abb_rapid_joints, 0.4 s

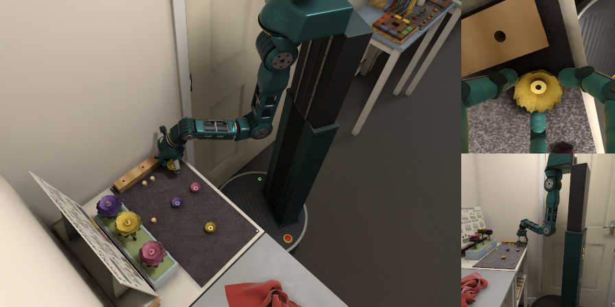R joints 6 -3 108 -13 -67 -161, 422 -61 24, 0 0 -100, -91 42 0, 51, tips 0 -33 152, 29 17 153, -30 17 152. Torso joints 732. Base. Camera 535 765 1249, -23 -53 -81, -94 34 5
MoveAbsJ [6.4,-2.9,108.5,-12.5,-67.5,-161.0], vmax, fine, tool0;
g_MoveTo 50.7;
Set_thumb [0.0,-32.9,152.1];
Set_index [28.7,16.6,152.6];
Set_middle [-30.2,17.4,152.3];
Set_torso [732.0];
Set_base [0.0,0.0,0.0];

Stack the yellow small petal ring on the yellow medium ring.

g_MoveTo 30.2;
Set_thumb [0.0,-26.3,150.8];
Set_index [19.2,11.5,150.0];
Set_middle [-21.4,12.4,150.2];
